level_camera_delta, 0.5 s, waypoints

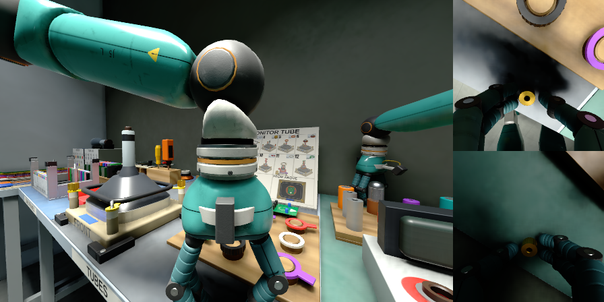R 472 175 498, 4 99 11, -99 6 -15, 26, tips 0 -22 146, 12 21 146, -12 21 147. L 1 175 153, 0 100 1, 100 0 -5, 26, tips 0 22 145, 12 -21 147, -12 -21 147. Base. Head -7 2. Camera 195, 0 4 100, 100 0 0

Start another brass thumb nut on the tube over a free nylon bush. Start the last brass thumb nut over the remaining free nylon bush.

R500500500500500500485t500508500i500491500m500491499 L500500500500500500487t500494500i500508500m500508500 B500500500 E500500
